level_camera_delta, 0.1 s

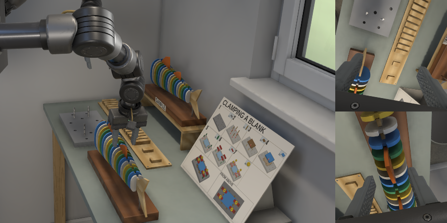R -94 654 1376, -11 96 25, -92 0 -38, 50. L -211 490 1702, 15 97 21, 85 -24 48, 84. Base. Camera 835, 2 37 93, 100 -7 0

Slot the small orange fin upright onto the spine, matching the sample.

R495474485499499500500 L500500500 B500500500
